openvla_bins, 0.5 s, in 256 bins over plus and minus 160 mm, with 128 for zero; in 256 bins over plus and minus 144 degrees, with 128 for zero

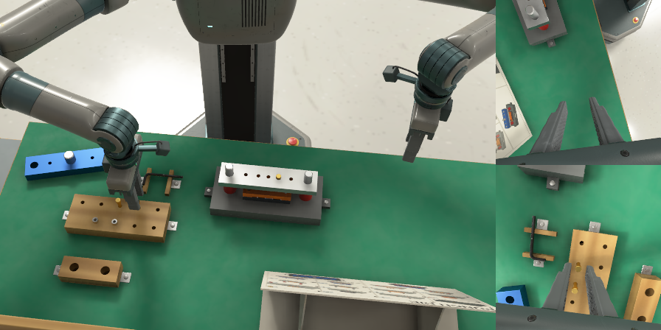R -256 76 1388, 0 56 83, -11 83 -55, 26. L 349 -38 1304, 0 56 83, 28 -80 53, 41. Base. Camera 2117, 0 -56 -83

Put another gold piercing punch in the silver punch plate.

128 130 131 128 128 128 1 128 128 128 128 128 128 81 128 128 128
